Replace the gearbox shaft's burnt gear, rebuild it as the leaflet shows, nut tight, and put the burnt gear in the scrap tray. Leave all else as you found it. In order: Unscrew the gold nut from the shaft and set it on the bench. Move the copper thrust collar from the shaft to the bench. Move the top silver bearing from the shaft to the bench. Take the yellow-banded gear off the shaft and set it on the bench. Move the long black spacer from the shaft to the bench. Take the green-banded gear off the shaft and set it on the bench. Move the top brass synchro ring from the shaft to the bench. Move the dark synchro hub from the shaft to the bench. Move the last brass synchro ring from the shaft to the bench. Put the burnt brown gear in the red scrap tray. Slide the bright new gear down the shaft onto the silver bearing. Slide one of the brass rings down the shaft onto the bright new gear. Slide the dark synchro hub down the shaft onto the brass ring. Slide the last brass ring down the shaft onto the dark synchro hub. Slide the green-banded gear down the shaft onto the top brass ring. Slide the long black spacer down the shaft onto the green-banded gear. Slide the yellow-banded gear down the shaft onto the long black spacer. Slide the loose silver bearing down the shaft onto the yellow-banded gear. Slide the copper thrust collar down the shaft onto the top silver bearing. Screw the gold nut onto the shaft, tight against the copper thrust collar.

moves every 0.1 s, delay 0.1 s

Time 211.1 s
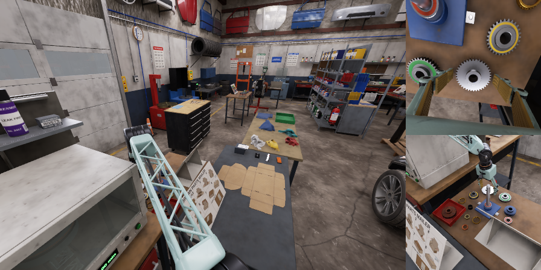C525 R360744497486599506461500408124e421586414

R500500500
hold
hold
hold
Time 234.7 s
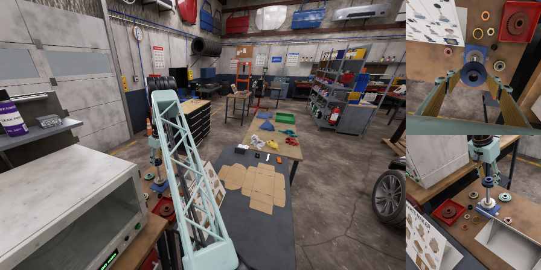C526 R406684507482598508461501408081e456531411

hold
hold
hold
hold
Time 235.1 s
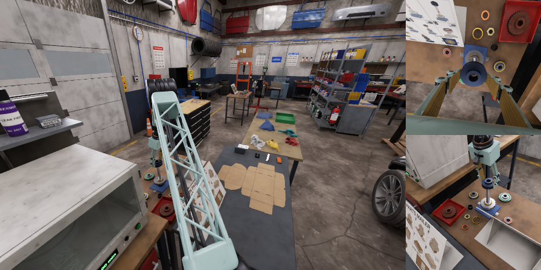C525 R406686507482598508461500408081e456532411

hold
R501499500
R501501500
R500503500
R500503500
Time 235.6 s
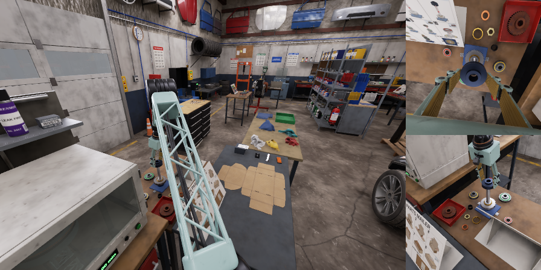C525 R406686507482598508461500408081e456533412

R500502500
R500503500
R500503500
R500504500
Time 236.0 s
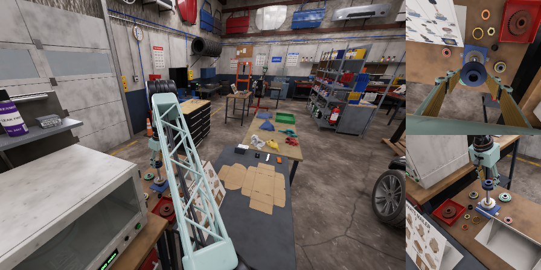C525 R406689507482598508461500408081e455534412

R501502500
hold
hold
hold
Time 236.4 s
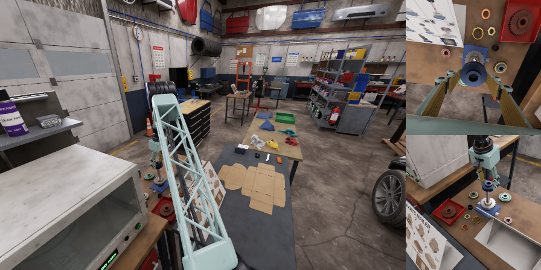C525 R406691507482598508460500408081e455535413

R500503500
R500511500
R500523500
R500532500
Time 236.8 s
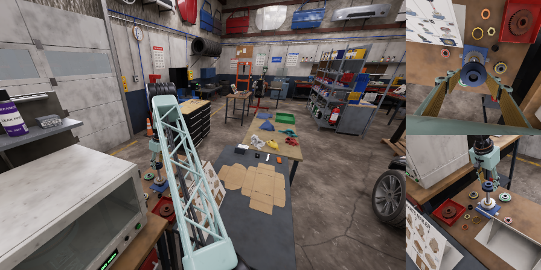C525 R406693507482598507461499408081e455537414

R500539500
R501541500
R501539500
R500535500
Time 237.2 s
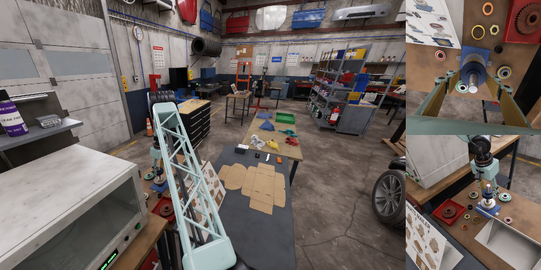C525 R406709507482598507461500408081e453548418

R500527500
R500519500
R500509500
R500506500501500500514
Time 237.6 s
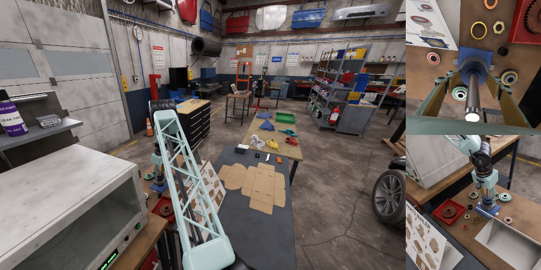C526 R406722507482598507461499408081e452557422

hold
hold
hold
hold
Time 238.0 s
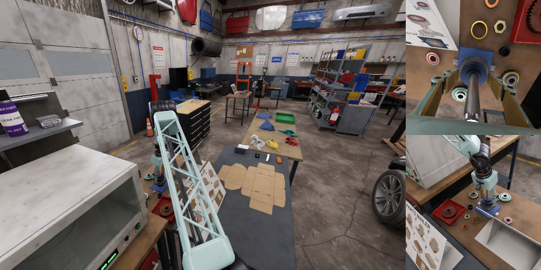C525 R406723507482598508461500408095e452558422

hold
R500494500
R500485500
R500470500
R500458500
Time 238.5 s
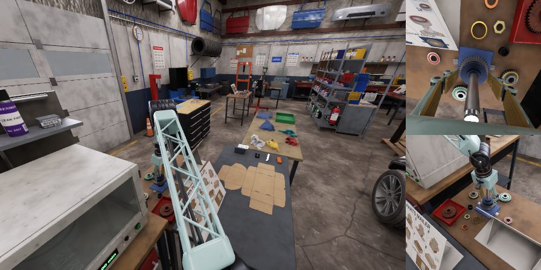C525 R406721507482598508461500408095e452555421

R500448500
R500444499
R500444500
R500448500499500499481
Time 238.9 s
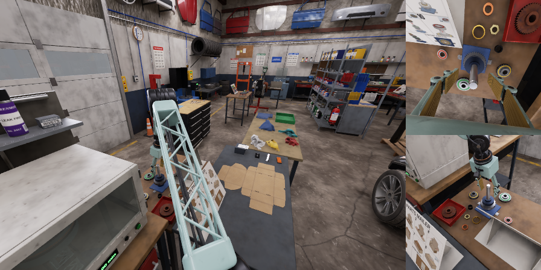C525 R406700507481598509461501408095e454541416

R502458500499501499500
R503469498498503499500
R506484497498505499500
R509497496498507498500
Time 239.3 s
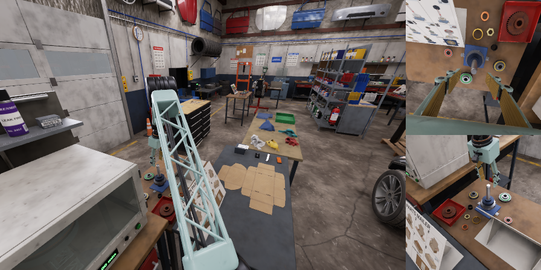C525 R406682507482598509459501409077e456530410

R514509494498510497500
R518516493498513497500
R522521491498515497500
R523523491497516496500
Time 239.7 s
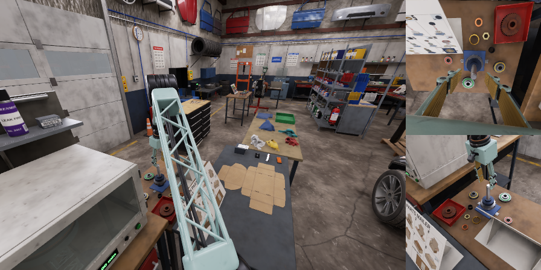C525 R412684504486599509446500416076e457529410

R524525490497517496500
R523527491497517496500
R524529490496517496500
R523532490496517496500
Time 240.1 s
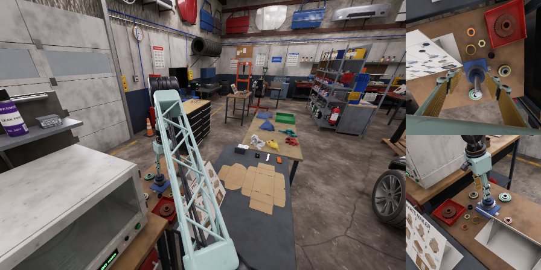C525 R421695500492599507427499431076e458531412

R523539490496517496500
R523544490497516497500
R519550492497514498500
R516550493498511498500
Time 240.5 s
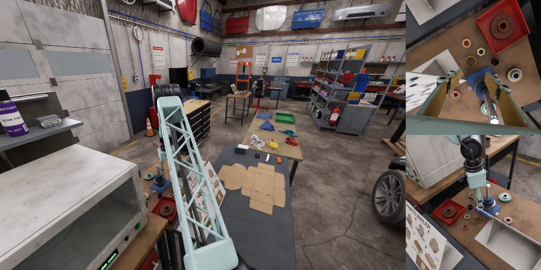C525 R431710496498600503412499452076e460540417

R510545496498507498500
R506537497499504499500
R502525499
R501515500
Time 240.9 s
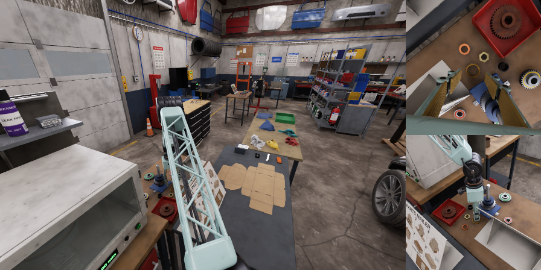C525 R436729494500600499407500462076e460554423

R500506500
R500502500501500500500
hold
hold
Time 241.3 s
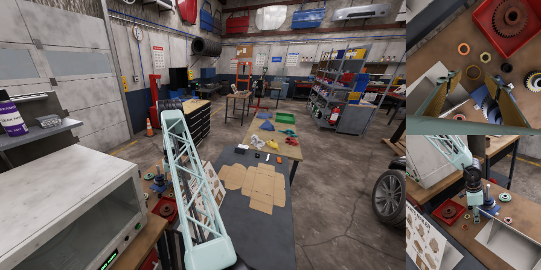C525 R436734494500600499407500463076e459557424

R500505500
R500511500
R500519500
R500522500
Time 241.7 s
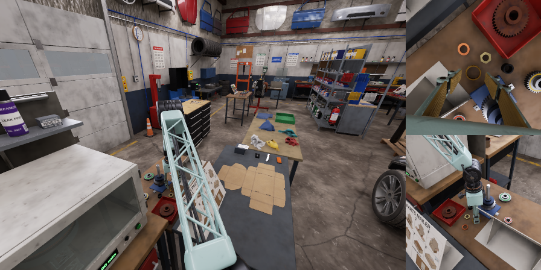C525 R436736494500600500407500463076e459558425

R500519500
R500512500
hold
hold
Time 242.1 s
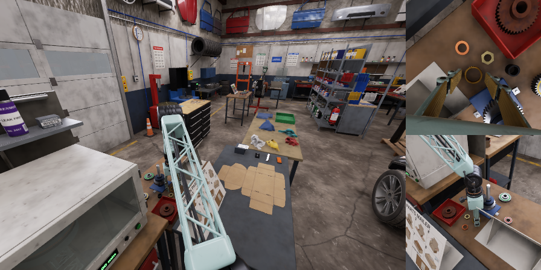C525 R436743494500600499407500463076e459564427

R500500500
R500500500500500500466
hold
hold
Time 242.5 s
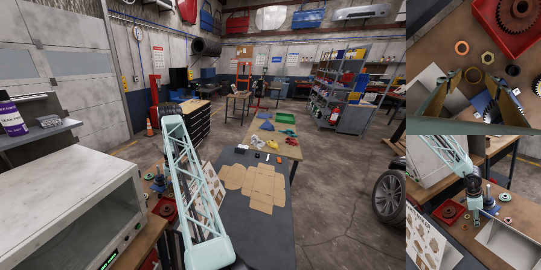C525 R436743494500600500407500463076e459564427

hold
hold
hold
hold
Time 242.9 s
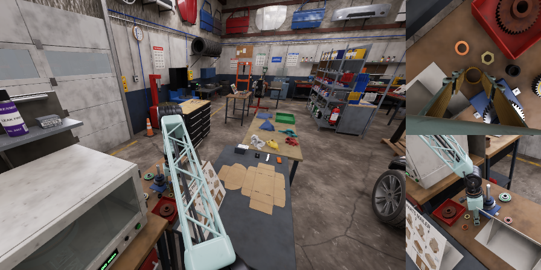C525 R436743494500600500407500463055e458564427

hold
R500495500
R500487500
R500474500
R500462500
R498450501
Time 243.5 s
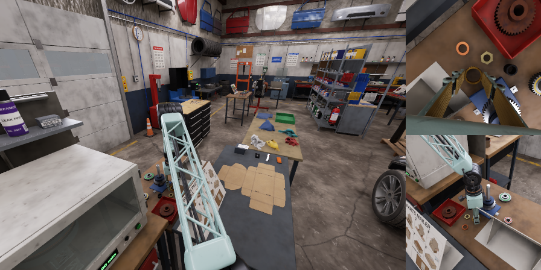C525 R436738494500600500407500463055e459560425

R497444501499498500500
R495442502498496499500
R492442503498494499500
R487443506498491499500
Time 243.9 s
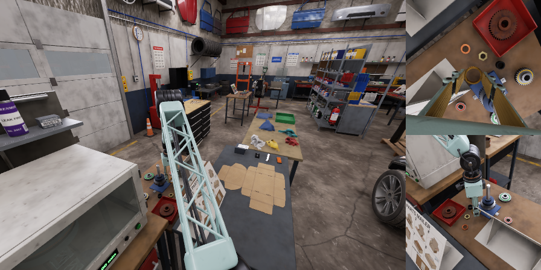C525 R435716494500600501408500460055e460543419

R484445507499488500500
R479449509499485500500
R475456511499482500500
R472465512499480499500
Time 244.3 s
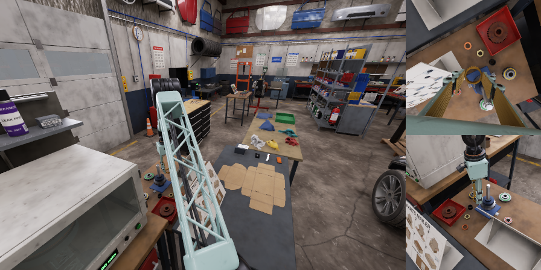C525 R429693497500600501416500446055e459531413

R472474512500480500500
R472482511500480500500
R472487511500480501500
R474494511500482501500
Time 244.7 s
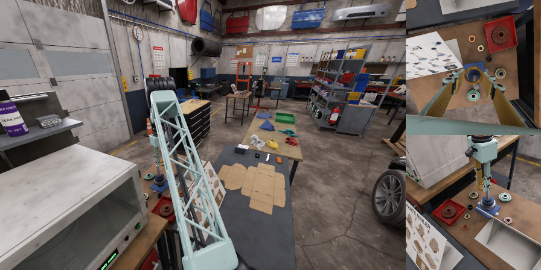C525 R417680502501600500435500424055e454532411

R478498510501484501500
R482506508501486501500
R485516506501489501500
R492532504
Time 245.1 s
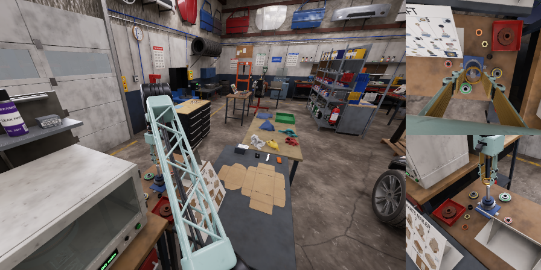C525 R408679506501600499456500410055e449538412

R497546502
R500554500501500501500
R501554500
R501547500
